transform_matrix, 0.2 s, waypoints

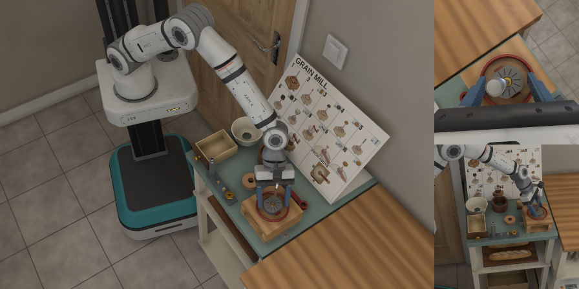R 659 314 96, 47 -11 -88, -23 -97 0, 70. Base. Camera 1183 -17 1224, -56 17 -81, 28 96 0
matrix: 0.853 -0.234 0.468 0.659 -0.205 -0.972 -0.112 0.314 0.481 0.000 -0.877 0.096; gripper: 0.070
base: 0.000 0.000 0.000

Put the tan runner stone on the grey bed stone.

matrix: 0.849 -0.251 0.465 0.650 -0.220 -0.968 -0.120 0.313 0.481 0.000 -0.877 0.110
